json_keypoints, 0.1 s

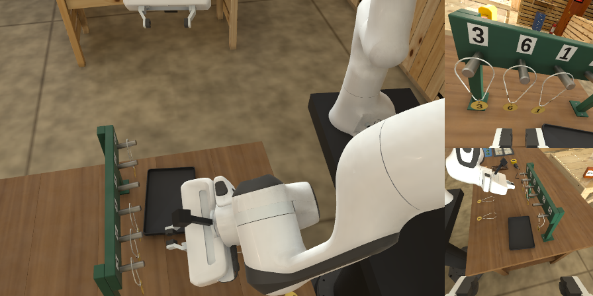R 618 -295 364, 7 80 -60, 99 -11 -2, 80. L 626 149 162, 92 -4 -38, 6 -97 23, 13. Camera 561 531 856, -6 -66 -75, -100 9 0
{"right": {"points": [609.4, -390.5, 436.5, 568.6, -289.6, 365.5, 668.0, -300.6, 363.1]}, "left": {"points": [515.6, 153.5, 208.0, 627.3, 133.5, 165.9, 625.5, 165.1, 158.4]}}

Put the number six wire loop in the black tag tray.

{"right": {"points": [609.7, -390.6, 436.5, 568.9, -289.6, 365.5, 668.3, -300.7, 363.1]}, "left": {"points": [517.8, 165.3, 212.5, 627.5, 143.1, 166.1, 625.2, 174.4, 157.2]}}
